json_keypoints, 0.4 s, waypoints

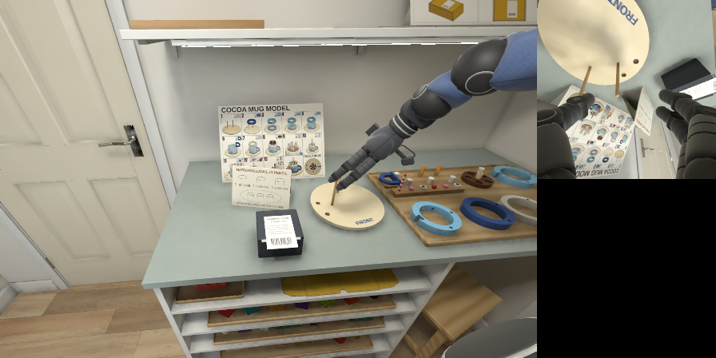R 559 -487 167, 44 31 -84, -48 87 7, 100, tips 0 -62 177, 15 61 178, -15 61 178. Base. Head -24 33. Camera 133 -45 525, 76 -34 -55, -41 -91 0
{"arm": {"points": [506.3, -524.6, 268.2, 587.5, -539.9, 162.4, 529.7, -434.7, 171.3], "thumb": [0.0, -62.2, 176.9], "index": [15.2, 60.7, 177.9], "middle": [-15.2, 60.6, 178.1]}, "base": [0.0, 0.0, 0.000], "head": [-0.426, 0.583]}

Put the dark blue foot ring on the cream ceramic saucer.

{"arm": {"points": [506.4, -524.8, 268.0, 587.6, -539.9, 162.1, 529.7, -434.8, 171.1], "thumb": [0.0, -62.0, 176.8], "index": [15.2, 60.9, 178.6], "middle": [-15.2, 60.9, 178.1]}, "base": [6.2, -29.4, 0.016]}
